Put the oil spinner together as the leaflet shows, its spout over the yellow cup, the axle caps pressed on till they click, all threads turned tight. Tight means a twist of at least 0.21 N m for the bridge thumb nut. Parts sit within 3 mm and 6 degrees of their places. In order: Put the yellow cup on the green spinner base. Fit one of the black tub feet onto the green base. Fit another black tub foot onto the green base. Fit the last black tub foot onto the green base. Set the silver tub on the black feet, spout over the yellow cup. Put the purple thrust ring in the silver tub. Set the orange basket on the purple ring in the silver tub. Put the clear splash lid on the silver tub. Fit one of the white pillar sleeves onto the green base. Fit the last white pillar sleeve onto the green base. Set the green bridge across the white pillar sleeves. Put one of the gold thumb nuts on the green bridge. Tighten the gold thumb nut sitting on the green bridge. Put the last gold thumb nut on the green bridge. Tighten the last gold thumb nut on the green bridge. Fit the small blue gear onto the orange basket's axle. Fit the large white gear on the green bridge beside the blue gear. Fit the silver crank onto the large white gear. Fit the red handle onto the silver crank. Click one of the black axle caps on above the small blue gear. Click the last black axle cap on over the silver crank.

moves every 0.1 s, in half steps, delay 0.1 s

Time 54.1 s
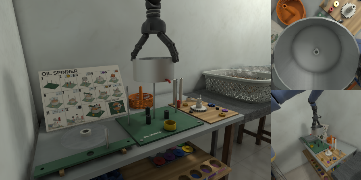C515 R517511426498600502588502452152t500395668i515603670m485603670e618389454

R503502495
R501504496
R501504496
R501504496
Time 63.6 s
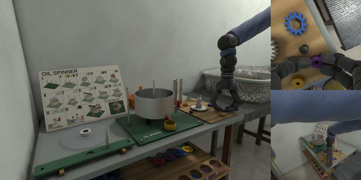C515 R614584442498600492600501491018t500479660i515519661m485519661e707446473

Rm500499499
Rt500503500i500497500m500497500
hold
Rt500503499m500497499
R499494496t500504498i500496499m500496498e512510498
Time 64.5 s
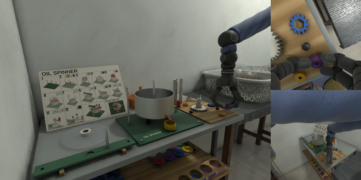C515 R614578442498600492600501491018t500479658i515519660m485519660e710446472

R470398493i500496498e492460501
R455402490
R437412487501496497500
R421426484499490498500
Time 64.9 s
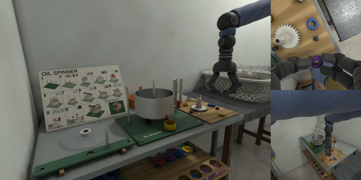C515 R607558440497600492600502491018t500479658i515519660m485519660e709438472

R408440482499486498500e406462516
R403454481499484498500e399464514
R399462481500486500500e393466508
R398466479500488500500e396474505
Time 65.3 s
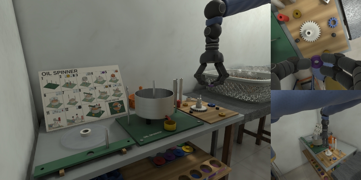C515 R587546437499600492600501501018t500479658i515519660m485519660e689430475

R399468481500488500500e397480500
R397468481500488500500e399468495
R396468479501488502500e397462488
R398468479501488502500e402468484
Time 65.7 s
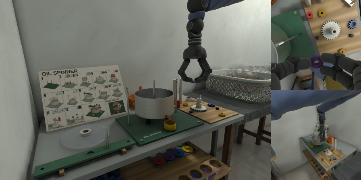C515 R565540434501600491599500510018t500479658i515519660m485519660e665423475

R398468479501488502500
R397468481501490502500
R397470481500490500500e403482475
R397470481500488500500e401454463
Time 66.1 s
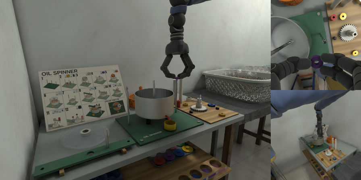C515 R543534430501600492598501518018t500479658i515519660m485519660e643417471

R396470479501488502500e404452458
R401470480501488502500e411470460
R419488485501490502500
R451516491
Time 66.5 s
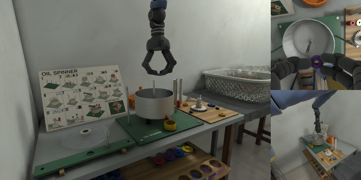C515 R520528426502600491596500528018t500479658i515519660m485519660e618408461

R481528494
R497516497
R501504497
hold
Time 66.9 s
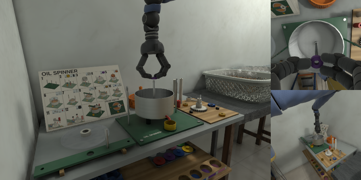C515 R517533426502600491596501529018t500479658i515519660m485519660e615411461

hold
hold
hold
hold
hold
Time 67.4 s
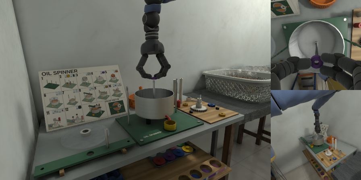C515 R517533426502600492596501528018t500479658i515519660m485519660e615411461

R503498495
hold
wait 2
R499500498
R499504498
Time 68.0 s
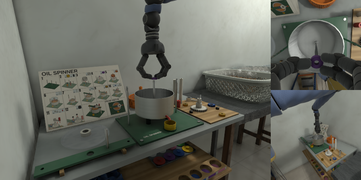C515 R517533426502600492596501528018t500479658i515519660m485519660e615411461

R499506498
R499508496
R499510496t500503499i500495497
R501510497
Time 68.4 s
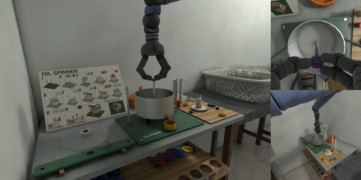C515 R517535426502600491596501528018t500479658i515519660m485519660e614412461

R501506497
hold
hold
hold
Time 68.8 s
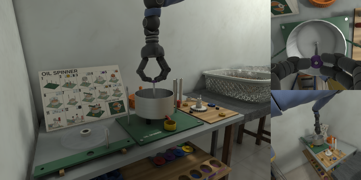C515 R517536426502600492596501528018t500479658i515519660m485519660e614413461

hold
R499514498495500497500
R499532498489500493500
R499544498487500492500
R497542499485500492500
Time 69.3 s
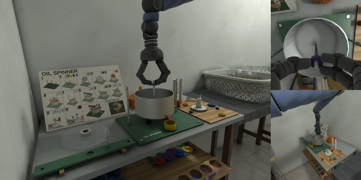C515 R517541426505599486596499529018t500479658i515519659m485519660e613416461

R499538498485500494500
R499534498484500495500
R501532497484500495500
R499530498484500497500
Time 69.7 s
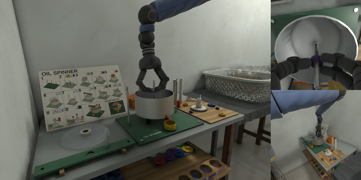C515 R517550426510596475596498529018t500479658i515519659m485519660e610424462

R499530498486502496500e489530499
R501532497486502496500
R501538496
R501546496
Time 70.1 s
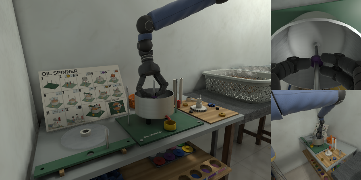C515 R517557426512593465596498528018t500479658i515519659m485519660e608431462

R499542496
R501536496
R501526497
R501520496500500500500t500503499i500496499m500498499
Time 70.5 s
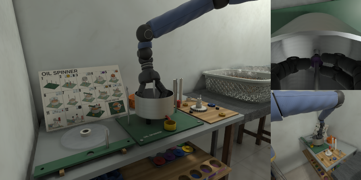C515 R517566426512593464596498528018t500479658i515519659m485519659e606437461

R499510496t500501500i500499500m500499500
Rt500499500i500501500m500501500
R501496496t500497500i500502500m500502500
Rt500496500i500503500m500504500
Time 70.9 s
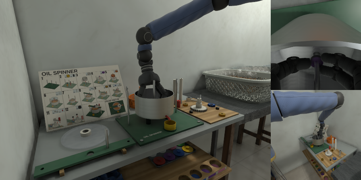C515 R517568426512593464596498528019t500478658i515520659m485519660e606439461

Rt500496500i500504500m500504500
Rm500504500
hold
R499494498m500502500
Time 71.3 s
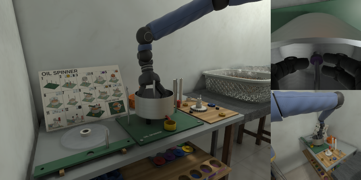C515 R517568426512593464596498528027t500474658i515524659m485524660e606439461

R499474498i500501500
R501452497i500501501
R501434497504498501500
R501428497511498503500
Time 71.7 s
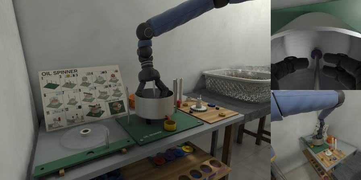C515 R517561426512593465596498528029t500473658i515525660m485525660e607436462

R501432496518500504500
R501440496523500507500
R501440496525498506500e506442492
R501436496525498506500
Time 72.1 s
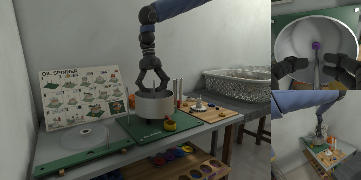C515 R517548426508597478596499529029t500473658i515525660m485525660e611425462

R500432494523500507500
R501432496520500504500
R501440497511500503500
R501454496
